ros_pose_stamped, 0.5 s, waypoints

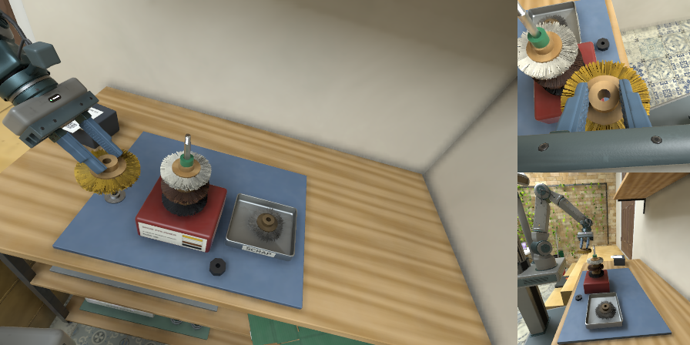R 380 -139 255, -22 -71 -67, -96 28 1, 31. Camera 51 -317 605, 70 -16 -70, -1 -98 22
pose: {position: {x: 0.3801, y: -0.1394, z: 0.2550}, orientation: {x: 0.548, y: -0.732, z: 0.239, w: 0.326}}
gripper: {position: 0.0310}

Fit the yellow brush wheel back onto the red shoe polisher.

pose: {position: {x: 0.4148, y: -0.2105, z: 0.3497}, orientation: {x: 0.580, y: -0.706, z: 0.255, w: 0.317}}
gripper: {position: 0.0000}
